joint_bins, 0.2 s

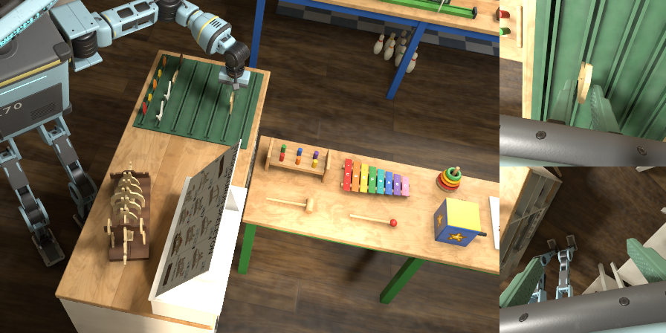R joints -2 131 33 104 127 -84 33, 433 -345 374, 0 0 -100, 0 -100 0, 110. L joints 102 97 -94 82 93 -78 -63, 319 692 113, -1 0 -100, -74 -67 1, 22. Torso joints 452. Base. Camera 1369 -210 1567, -41 42 -81, 61 79 9

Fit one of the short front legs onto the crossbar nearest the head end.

128 128 128 128 128 128 128 255 128 128 128 128 128 128 128 0 128 128 128 128
